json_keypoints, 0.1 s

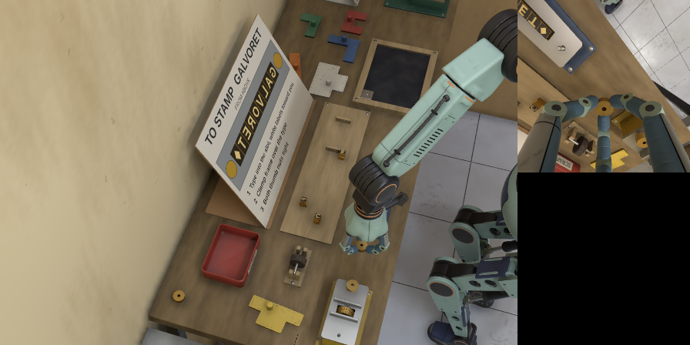R 282 409 69, 0 -1 -100, -48 88 -1, 20, tips 0 -17 146, 16 9 146, -16 9 146. Base. Camera 90 1174 1422, 29 -50 -81, -88 -48 -2
{"arm": {"points": [282.7, 409.5, 189.3, 291.9, 391.1, 69.4, 272.9, 425.9, 69.2], "thumb": [0.0, -17.2, 146.1], "index": [15.8, 9.0, 146.1], "middle": [-15.7, 9.0, 146.0]}, "base": [0.0, 0.0, 0.000]}

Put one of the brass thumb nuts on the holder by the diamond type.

{"arm": {"points": [285.5, 389.1, 207.3, 293.8, 379.5, 87.3, 275.2, 396.4, 87.3], "thumb": [0.0, -5.3, 140.2], "index": [1.6, 0.2, 138.0], "middle": [-1.8, 1.0, 138.1]}}
